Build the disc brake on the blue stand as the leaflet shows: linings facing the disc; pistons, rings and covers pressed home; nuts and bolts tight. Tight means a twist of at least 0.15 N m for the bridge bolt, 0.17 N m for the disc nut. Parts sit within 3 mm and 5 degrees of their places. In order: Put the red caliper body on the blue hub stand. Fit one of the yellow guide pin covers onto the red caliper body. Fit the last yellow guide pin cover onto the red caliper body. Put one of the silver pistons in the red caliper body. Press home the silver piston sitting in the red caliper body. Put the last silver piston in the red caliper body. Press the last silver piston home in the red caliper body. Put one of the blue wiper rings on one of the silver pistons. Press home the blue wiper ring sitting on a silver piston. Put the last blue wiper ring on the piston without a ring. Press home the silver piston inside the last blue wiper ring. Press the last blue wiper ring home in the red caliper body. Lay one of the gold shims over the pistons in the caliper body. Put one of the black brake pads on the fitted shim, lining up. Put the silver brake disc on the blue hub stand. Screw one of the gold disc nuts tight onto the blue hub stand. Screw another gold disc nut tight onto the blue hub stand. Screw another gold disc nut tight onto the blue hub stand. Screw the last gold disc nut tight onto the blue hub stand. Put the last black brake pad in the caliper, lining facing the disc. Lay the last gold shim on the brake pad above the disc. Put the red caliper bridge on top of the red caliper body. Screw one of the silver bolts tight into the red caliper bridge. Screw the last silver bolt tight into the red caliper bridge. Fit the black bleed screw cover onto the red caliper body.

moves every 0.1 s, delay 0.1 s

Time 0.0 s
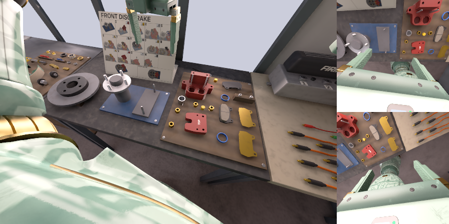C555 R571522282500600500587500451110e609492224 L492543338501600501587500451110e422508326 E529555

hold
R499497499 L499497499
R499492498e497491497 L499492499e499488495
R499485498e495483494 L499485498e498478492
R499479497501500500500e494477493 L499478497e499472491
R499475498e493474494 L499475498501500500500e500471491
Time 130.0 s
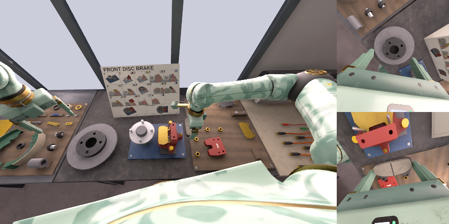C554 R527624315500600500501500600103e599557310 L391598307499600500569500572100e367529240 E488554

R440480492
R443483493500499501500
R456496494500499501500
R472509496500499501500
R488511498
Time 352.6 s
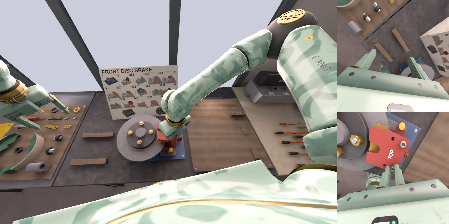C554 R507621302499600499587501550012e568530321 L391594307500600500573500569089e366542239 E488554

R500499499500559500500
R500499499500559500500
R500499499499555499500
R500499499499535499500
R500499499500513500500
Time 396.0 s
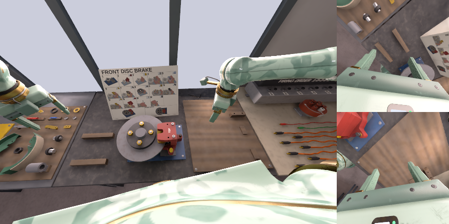C554 R553609325500600500538500593080e617532298 L391594307500600500573500569089e366542239 E488554

done
